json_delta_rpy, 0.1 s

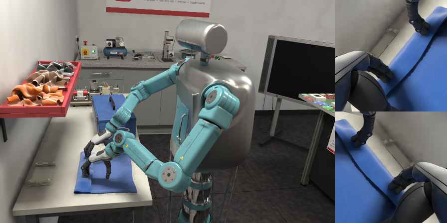R 481 -101 35, 7 2 -100, 97 23 7, 70, tips 15 4 124, 21 89 126, 4 89 125. L 482 50 35, 7 -1 -100, -97 25 -7, 70, tips 15 -4 124, 21 -89 126, 4 -89 125. Base. Camera 441 1133 768, -21 -91 -37, -98 20 6

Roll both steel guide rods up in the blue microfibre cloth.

{"right": {"position": {"x": 3.8, "y": 0.0, "z": 0.8}, "grip": 0.74}, "left": {"position": {"x": 3.8, "y": -0.1, "z": 0.5}, "grip": 0.74}}
